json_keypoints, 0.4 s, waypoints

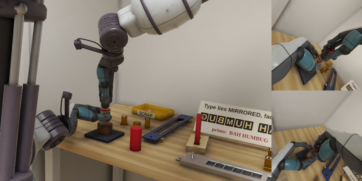R 517 176 134, 0 -2 -100, 88 47 -1, 19, tips 21 38 153, 34 78 154, 9 77 153. L 510 183 77, 83 -53 -17, -53 -85 1, 27, tips 22 -33 153, 30 -80 155, 5 -81 154. Base. Camera -330 -309 366, 90 40 -20, 41 -91 5
{"right": {"points": [516.3, 178.1, 253.6, 499.5, 167.0, 133.8, 533.8, 185.2, 133.5], "thumb": [21.4, 38.0, 152.7], "index": [34.1, 77.6, 153.8], "middle": [9.3, 76.8, 153.5]}, "left": {"points": [409.6, 245.9, 96.8, 497.2, 163.1, 76.7, 522.0, 202.6, 76.4], "thumb": [22.1, -33.4, 152.8], "index": [29.8, -80.3, 155.1], "middle": [4.9, -80.6, 154.4]}, "base": [0.0, 0.0, 0.000]}

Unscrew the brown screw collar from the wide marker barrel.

{"right": {"points": [516.9, 176.9, 253.6, 512.7, 166.0, 133.6, 520.6, 188.4, 133.7], "thumb": [23.3, 59.2, 146.5], "index": [31.8, 66.8, 150.3], "middle": [8.7, 66.6, 149.2]}, "left": {"points": [410.3, 245.6, 96.8, 501.8, 168.9, 76.9, 518.7, 195.8, 76.6], "thumb": [25.4, -63.1, 142.8], "index": [30.0, -58.3, 147.1], "middle": [5.8, -70.2, 150.5]}, "base": [-0.1, 0.0, 0.000]}
